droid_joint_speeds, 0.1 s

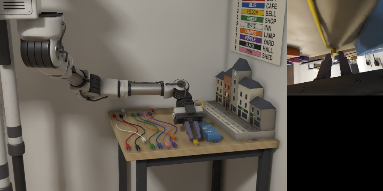R joints -69 59 84 78 -111 -82 -95, 750 79 24, 2 -80 -60, 100 2 1, 19. Torso joints 684. Base. Camera 318 -1146 517, 19 95 -25, 98 -19 0

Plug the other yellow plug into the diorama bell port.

[0.00, -0.03, 0.01, -0.03, 0.02, 0.01, 0.04, 0.83, 0.000, 0.000, 0.000, 0.00]
